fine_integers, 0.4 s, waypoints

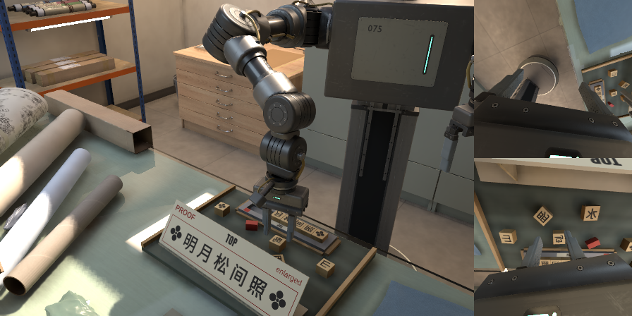R 572 -192 80, 0 0 -100, -12 -99 0, 44. L 431 173 254, 0 0 -100, 58 -82 0, 110. Camera 1316 -33 678, -83 -29 -48, -33 94 0
57157,-19206,7993,-31342,1852,60,4385,43099,17269,25424,-29912,-9486,35,11000

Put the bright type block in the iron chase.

60593,-18385,7387,-30722,-6399,-14,4385,43098,17273,25427,-29915,-9489,42,11000
